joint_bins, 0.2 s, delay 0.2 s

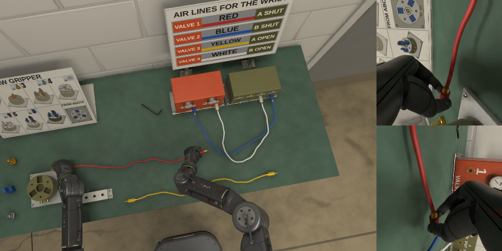R joints 75 13 -118 66 28 -67 56, 638 -157 30, 15 -69 -71, 96 26 -5, 2, tips 13 29 104, 13 50 106, 6 37 54, -8 35 48, -18 34 44. L joints 42 27 -29 52 -5 -47 -4, 676 438 51, 8 71 -70, -98 17 5, 4, tips 13 -27 104, 13 -49 105, 5 -38 52, -8 -36 47, -18 -35 43. Torso joints 850. Base. Camera 475 -77 1263, 23 -4 -97, -19 -98 0

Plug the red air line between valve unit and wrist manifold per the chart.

143 137 125 148 126 130 122 0 129 132 126 129 125 126 128 128 128 128 129 127 128 128 128 125 142 129 154 146 122 111 0 129 123 126 130 133 126 128 128 128 128 128 128 128 128 128 128 128 128 128
